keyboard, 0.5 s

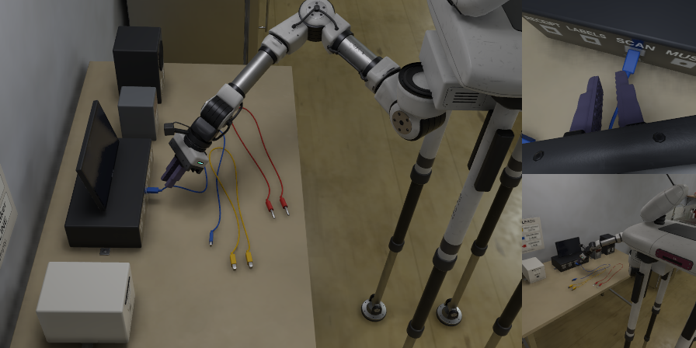R -185 1209 1144, -55 78 -30, -49 0 87, 15. Base. Camera 1304, 3 72 70, 100 -4 0

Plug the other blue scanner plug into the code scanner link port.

> d30 s24 q29
